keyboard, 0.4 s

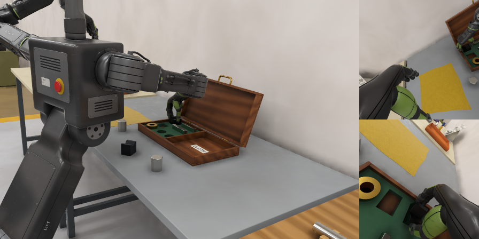R -6 468 1551, 5 100 1, -52 1 85, 46, tips 15 17 124, 23 78 125, 6 78 126, -10 42 56, -22 42 51. L -416 117 1550, 0 100 0, -67 0 -74, 96, tips 15 12 123, 21 -106 124, 4 -106 125, -13 -107 122, -28 -104 102. Base. Camera 522, 1 29 96, 100 -4 0

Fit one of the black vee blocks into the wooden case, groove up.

R> z21 thumb 0 -11 0 index 1 9 0 middle 0 9 0 ring 0 -1 4 little 1 -2 5
